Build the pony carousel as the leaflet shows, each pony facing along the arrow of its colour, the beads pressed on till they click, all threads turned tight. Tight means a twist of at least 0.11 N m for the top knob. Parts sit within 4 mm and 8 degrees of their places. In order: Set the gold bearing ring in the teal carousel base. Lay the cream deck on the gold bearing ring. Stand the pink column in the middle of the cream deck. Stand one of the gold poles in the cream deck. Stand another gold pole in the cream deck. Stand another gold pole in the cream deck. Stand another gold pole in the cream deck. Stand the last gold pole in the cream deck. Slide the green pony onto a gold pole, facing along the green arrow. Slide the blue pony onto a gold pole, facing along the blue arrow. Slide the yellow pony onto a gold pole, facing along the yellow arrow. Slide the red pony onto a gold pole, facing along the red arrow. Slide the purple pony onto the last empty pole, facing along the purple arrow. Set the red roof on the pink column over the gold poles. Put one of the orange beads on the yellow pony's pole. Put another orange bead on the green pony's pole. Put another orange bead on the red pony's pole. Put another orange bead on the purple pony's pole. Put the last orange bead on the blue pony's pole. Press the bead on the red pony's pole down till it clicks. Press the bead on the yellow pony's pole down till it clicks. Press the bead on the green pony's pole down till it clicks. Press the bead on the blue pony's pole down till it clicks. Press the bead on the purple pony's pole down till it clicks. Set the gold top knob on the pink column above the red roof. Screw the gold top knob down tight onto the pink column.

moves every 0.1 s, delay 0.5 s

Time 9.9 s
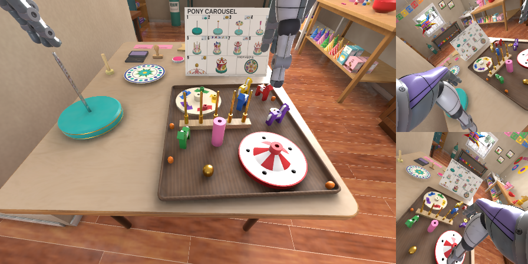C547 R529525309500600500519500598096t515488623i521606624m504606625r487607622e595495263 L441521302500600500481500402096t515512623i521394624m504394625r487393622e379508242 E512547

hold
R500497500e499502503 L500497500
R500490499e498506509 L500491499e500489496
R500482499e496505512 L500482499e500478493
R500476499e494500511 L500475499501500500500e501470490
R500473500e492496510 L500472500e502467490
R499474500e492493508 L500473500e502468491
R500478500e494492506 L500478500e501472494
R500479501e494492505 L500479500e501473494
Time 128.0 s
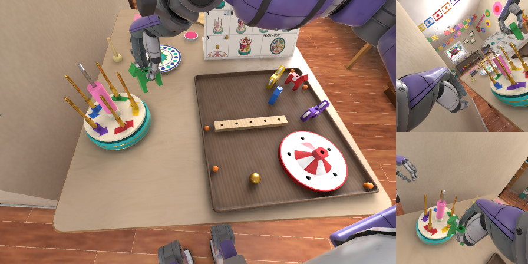C560 R467560328478596484434498575015t515532624i521563625m504561625r487559621e566522316 L384574298509587549485550415010t515466625i521440626m504441625r488440622e385525184 E482559

R463515516502515501500e453503493
R477521510502510501500e471505494
R490521505e487509497 Le500501499
R498514502
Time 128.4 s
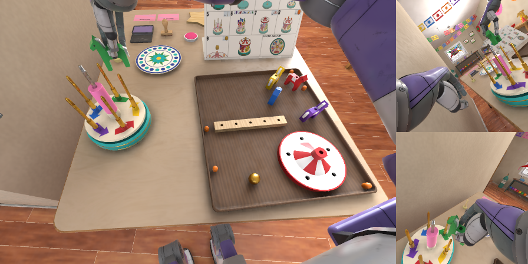C560 R446555336475596491458498591015t515532624i521562625m504561625r487559621e542519317 L384575298509587549485550415010t515466625i521440626m504441625r488440622e385525184 E482559

hold
R500499501500500500500
hold
hold
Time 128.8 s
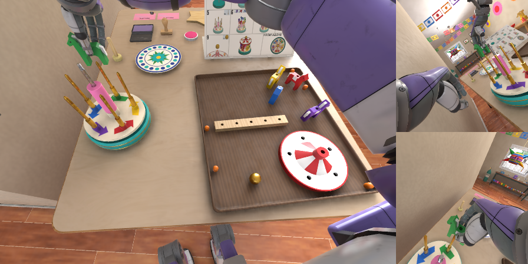C560 R433561342473596497475496597015t515532624i521562625m504561625r487559621e529520315 L384575298509587549485550415010t515466625i521440626m504441625r488440622e385525184 E482559

R500502500499502499500
R500504499499504498500
R499506499499504498500
R499507499499503499500
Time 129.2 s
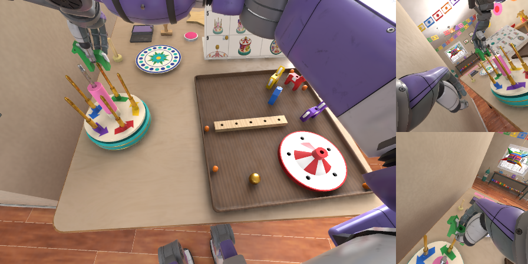C560 R433563342473596497476496597015t515532624i521562625m504561625r487559621e528521315 L384574298509587549485550415010t515466625i521440626m504441625r488440622e385525184 E482559

R500509500
R500511500
R500514500
R500517500
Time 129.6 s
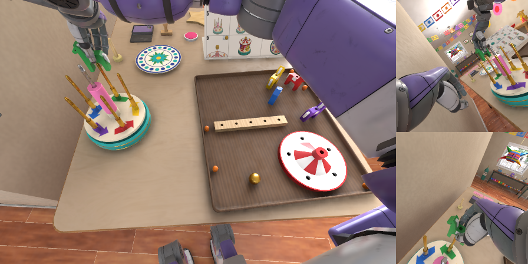C560 R433564342474597497479497598015t515532624i521562625m504561625r487559621e526521314 L384574298509587549485550415010t515466625i521440626m504441625r488440622e385525184 E482559

R500524500
R500531500e499513500
R500532500
R501529500
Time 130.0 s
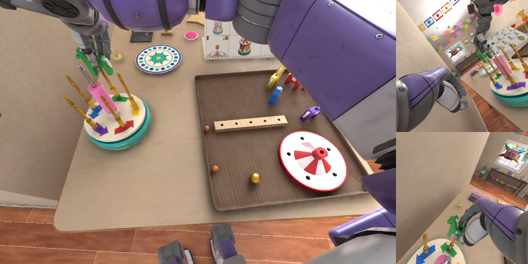C560 R433568342475597497481498598015t515532624i521562625m504561625r487559621e526524314 L384574298509587549485550415010t515466625i521440626m504441625r488440622e385525184 E482559

R500522500
R500515500
R502507500500503500500
R504502500500506500500
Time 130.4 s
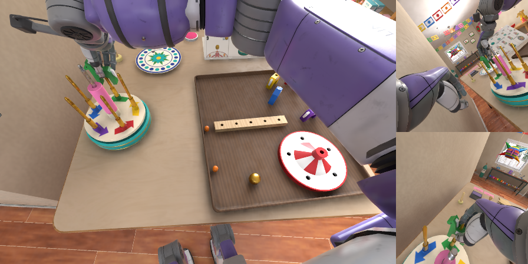C560 R433578342475597497481498598015t515532624i521562625m504561625r487559621e526529314 L384574298509587549485550415010t515466625i521440626m504441625r488440622e385525184 E482559

R505500500500509500500
R506500499500512500500
R507500498500512500500
R506500498500511499500
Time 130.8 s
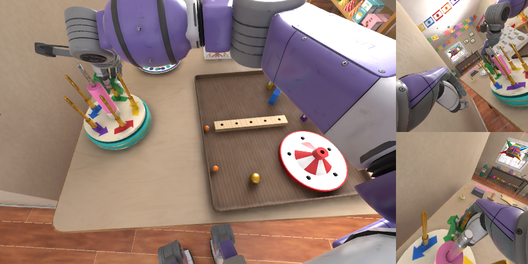C560 R433587342475597497481498598015t515532624i521562625m504561625r487559621e526533313 L384574298509587549485550415010t515466625i521440626m504441625r488440622e385525184 E482559

R505500499500509499500e495497498
R503500499500506500500
R501500500500500500500
R498500501500495500500
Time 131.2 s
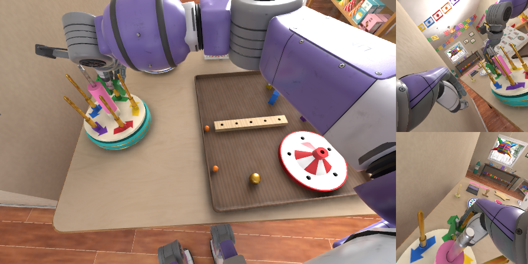C560 R435587342474597500495498600015t515532624i521562625m504561625r487559621e525534313 L384574298509587549485550415010t515466625i521440626m504441625r488440622e385525184 E482559

hold
hold
hold
Rt500511497i500493498m500496498r500498499
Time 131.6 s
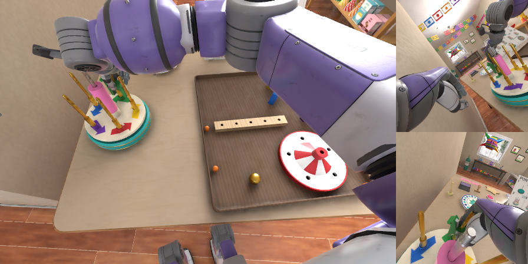C560 R437587342475597503506498600015t515532624i521562625m504561625r487559621e523533313 L384574298509587549485550415010t515466625i521440626m504441625r488440622e385525184 E482559

R500499500t500501500i500499500m500499500r500499500
Rt500499500i500501500m500501500r500501500
Rt500499500i500502500m500502500r500502500
Rt500499500i500502500m500503500r500503500
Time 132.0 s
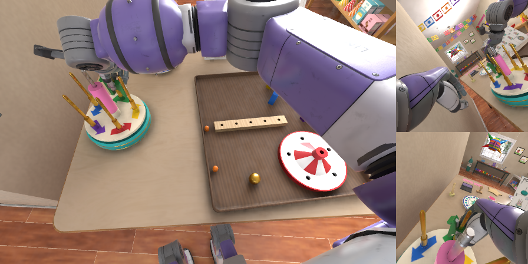C560 R436587342475597502501498600015t515532624i521562625m504561625r487559621e524533313 L384574298509587549485550415010t515466625i521440626m504441625r488440622e385525184 E482559

Rt500498500i500503500m500503500r500503500
Rt500494500i500507500m500507500r500509500
Ri500505500
Rr500506500
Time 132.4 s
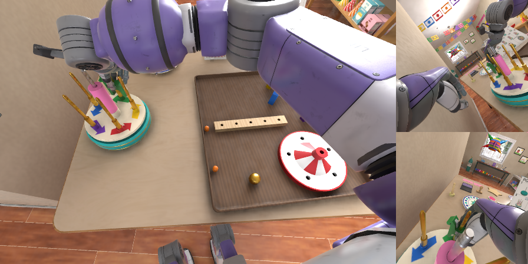C560 R436587342475597502501498600019t515529625i521564625m504562626r487560621e524533313 L384574298509587549485550415010t515466625i521440626m504441625r488440622e385525184 E482559

hold
R500496500t500497500i500502500m500503500r500503500
R500485500t500493500i500506500m500507500r500507500
R500474500i500506500
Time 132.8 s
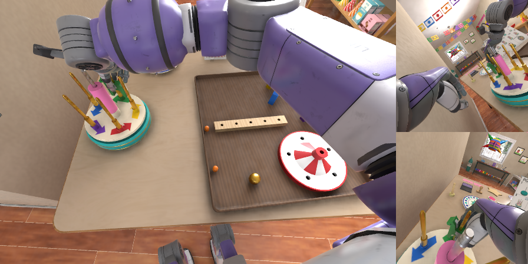C560 R436587342475597502501498600030t515525625i521570625m504569626r487568621e524533313 L384574298509587549485550415010t515466625i521440626m504441625r488440622e385525184 E482559

R500468500e500481501
R506467500500498500500e506480503
R520471502500495500500e526483508
R536482503500492500500e543491511
